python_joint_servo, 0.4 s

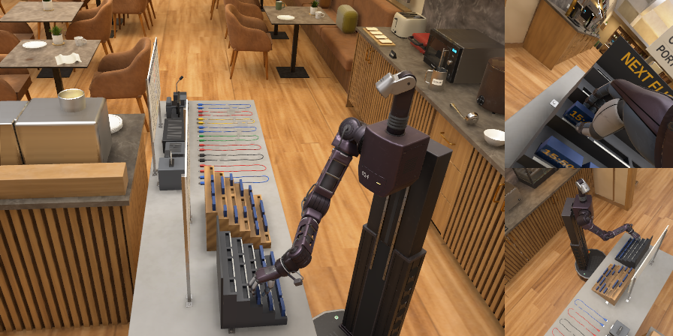R joints 31 -2 -44 63 -29 -70 78, 584 -20 130, 23 -8 -97, 86 -45 24, 20, tips 13 23 105, 20 55 105, 5 56 106, -8 33 55, -18 33 50. Torso joints 906. Base. Camera 1283 876 1379, -49 -68 -54, -82 56 4
arm.servo_j([0.546, -0.037, -0.769, 1.104, -0.507, -1.218, 1.360])
arm.gripper.move(0.020)
arm.move_thumb(0.013, 0.023, 0.105)
arm.move_index(0.020, 0.055, 0.105)
arm.move_middle(0.005, 0.056, 0.106)
arm.move_ring(-0.008, 0.033, 0.055)
arm.move_little(-0.018, 0.033, 0.050)
torso.move(0.906)
base.move(0.000, 0.000, 0.000)

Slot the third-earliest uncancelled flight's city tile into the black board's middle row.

arm.servo_j([0.506, 0.011, -0.749, 1.331, -0.478, -1.353, 1.258])
arm.gripper.move(0.021)
arm.move_thumb(0.012, 0.022, 0.104)
arm.move_index(0.020, 0.056, 0.106)
arm.move_middle(0.005, 0.056, 0.105)
